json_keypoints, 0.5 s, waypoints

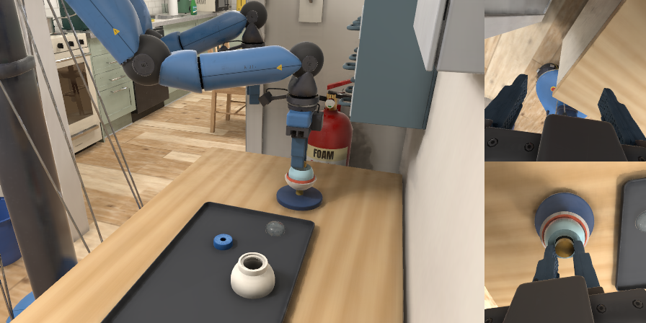R 596 -197 105, 0 0 -100, -36 -93 0, 23. L 516 129 169, 0 0 -100, 0 -100 0, 94. Base. Camera 421 -995 473, 5 91 -42, 100 -6 0
{"right": {"points": [595.7, -197.5, 225.1, 603.6, -177.3, 105.2, 588.1, -217.5, 105.1]}, "left": {"points": [516.1, 128.9, 289.1, 516.0, 71.9, 169.1, 516.0, 185.9, 169.1]}, "base": [0.0, 0.0, 0.000]}

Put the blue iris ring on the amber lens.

{"right": {"points": [595.7, -198.4, 220.4, 606.4, -171.6, 100.5, 585.9, -224.8, 100.3]}, "left": {"points": [516.0, 128.8, 289.2, 516.0, 71.8, 169.2, 516.0, 185.8, 169.2]}}
